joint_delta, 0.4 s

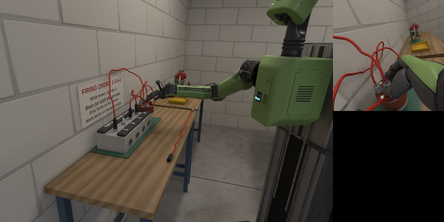R joints 2 61 98 -75 139, 513 -619 167, 75 -30 -59, -32 -95 7, 12, tips 15 32 124, 24 55 125, 6 63 126, -10 43 56. Torso joints 646. Base. Camera 578 659 516, -14 -94 -32, -99 14 3

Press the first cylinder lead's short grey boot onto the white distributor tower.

R488505511495512488t503519494i498492497m500488495r500499500 B500500500
